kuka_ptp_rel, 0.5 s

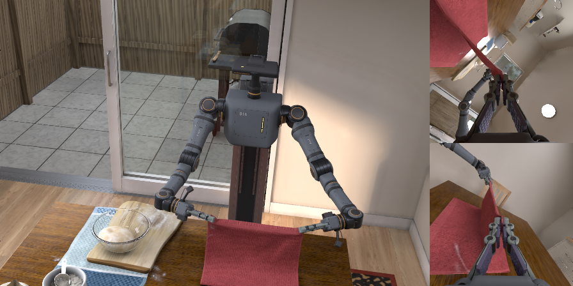R joints 44 11 47 93 -82 58, 678 -102 203, 26 96 -8, 81 -18 55, 2. L joints 48 27 36 102 -89 -139, 672 271 203, 39 -92 -10, 67 20 71, 2. Torso joints 664. Camera 2259 110 1376, -88 -12 -46, -15 99 4

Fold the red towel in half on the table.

R: PTP_REL {A1 2.00, A2 -2.80, A3 -0.93, A4 8.14, A5 14.36, A6 10.52}
R: GRIP(0.0)
L: PTP_REL {A1 2.80, A2 -1.90, A3 2.42, A4 2.42, A5 12.33, A6 14.27}
L: GRIP(0.0)
